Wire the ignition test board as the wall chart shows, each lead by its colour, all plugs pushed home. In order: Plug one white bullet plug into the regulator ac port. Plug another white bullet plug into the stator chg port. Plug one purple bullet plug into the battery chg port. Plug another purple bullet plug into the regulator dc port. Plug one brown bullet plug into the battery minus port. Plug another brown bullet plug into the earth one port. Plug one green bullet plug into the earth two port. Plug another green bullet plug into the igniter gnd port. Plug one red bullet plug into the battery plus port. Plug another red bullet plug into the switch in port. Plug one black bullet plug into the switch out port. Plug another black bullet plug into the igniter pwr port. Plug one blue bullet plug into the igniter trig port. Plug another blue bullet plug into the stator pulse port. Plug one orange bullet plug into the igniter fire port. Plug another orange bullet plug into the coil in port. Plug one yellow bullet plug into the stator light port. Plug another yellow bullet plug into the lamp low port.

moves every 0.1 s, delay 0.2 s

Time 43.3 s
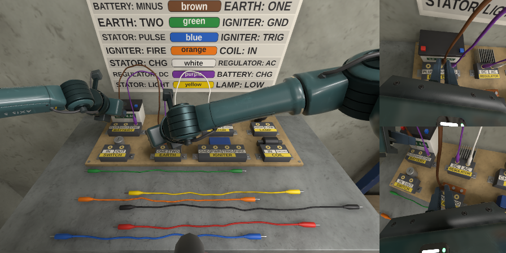C540 R481596353464571560586499551010e572532312 L442596383510572569599501484010e391534289 E500540

hold
hold
hold
R500502500 L500501501
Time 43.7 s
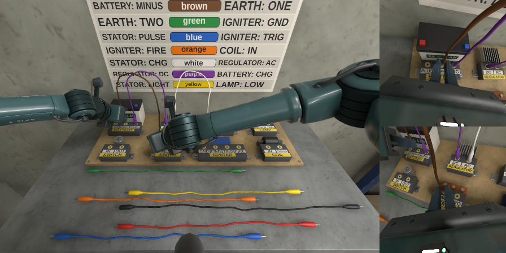C540 R482599353464571561586500551010e572535313 L442599383510571570599500485010e391536289 E500540

R501504500 L500502501
R501507499 L500506500
R500508499 L500508500
R500505500 L500506500
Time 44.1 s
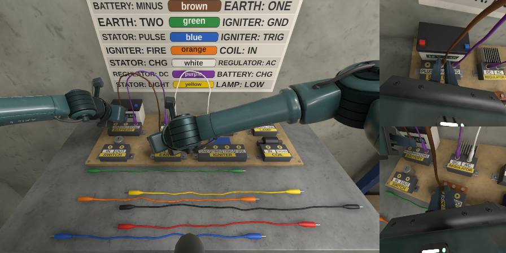C540 R482600353464571561586500551010e572536313 L442600383510571570599500485010e392536290 E500540

hold
hold
R500508500e495501501 L499508500499500500500
R500514500498500499500 L499515500498500500500
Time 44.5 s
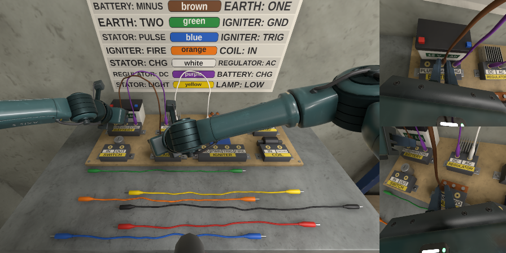C540 R482601353463570561586500551010e572537313 L442601383510571570599501485010e392537290 E500540

R500518500 L499519500
R500520500497500498500 L499521500497500501500
R500517499 L499521500
hold
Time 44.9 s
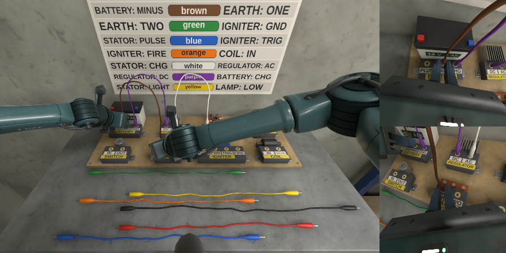C540 R482606354463570561586500551010e571541314 L442606384510570570599501485010e392540292 E500540

hold
R500513499496500499500 L499513500
R500508499497500499500 L499508500497500500500
R500503499498500499500 L499503500498500500500
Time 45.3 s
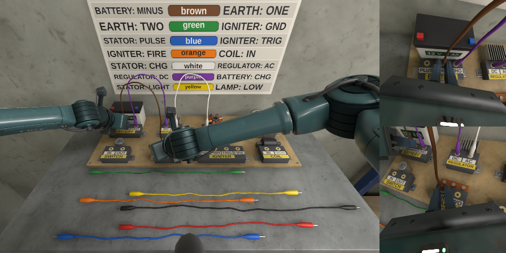C540 R481606354464570562586500551010e571541314 L441606384510570570599501485010e392540292 E500540

R500499499 L499499500499500500500
L500498500
hold
R501498500500500500500
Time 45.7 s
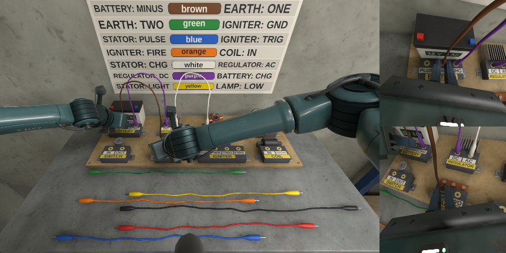C540 R482606353464570561586500551010e572540313 L442606383510571570599500485010e392540290 E500540

hold
hold
hold
hold
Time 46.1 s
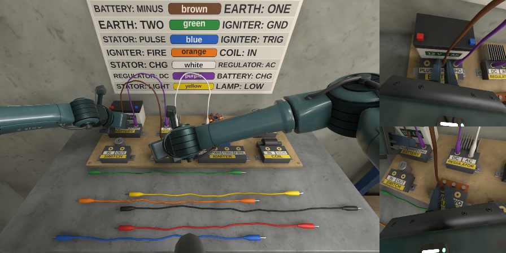C540 R482606353464571561586500551010e572540313 L442606383510571569599500485010e392540290 E500540

R500499499500500500510 L499498500501499500510
R500499499500500500507 L499498500501499500507
hold
L500502499
R501499500 L500501499
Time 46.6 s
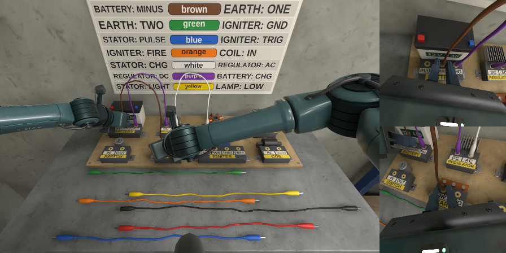C540 R482606353464571561586500551017e572540313 L442605384510571570599500486017e392540290 E500540

R503491495 L499493494
R506482490 L498482487
R510469486500499499500e512474496 L498469483499502501500
R511458485499498497500 L497458482498503503500e489477485
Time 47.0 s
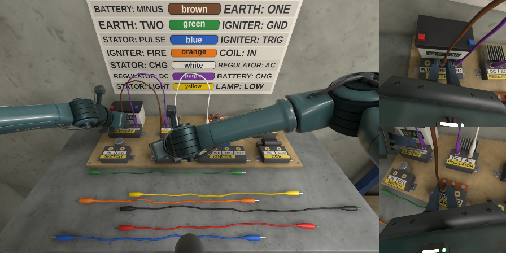C540 R482604352464571561586500551017e572539313 L441604382510571570599500486017e391539289 E500540

R511451489497498495500 L497451485496504505500e493471487
R509449494496497494500 L497450490495505506500e497474491
R509450497495495492500 L497451493494506507500e501478495
R510451498495494491500 L497451494493507508500e504476497
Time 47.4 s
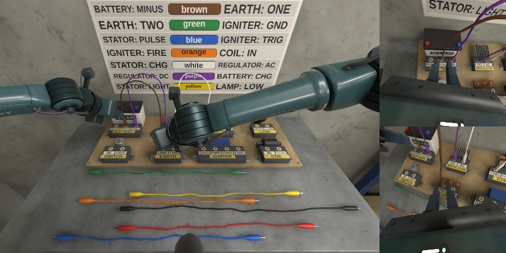C540 R486590347465572559585498553017e578525310 L440590376510572568598503483017e387530283 E500540

R514457498494494490500 L497457491492508510500
R519464497493493488500 L496464487491510511500
R521474496493492487500 L495474485491510511500
R522481495493492488500 L494481484490510512500
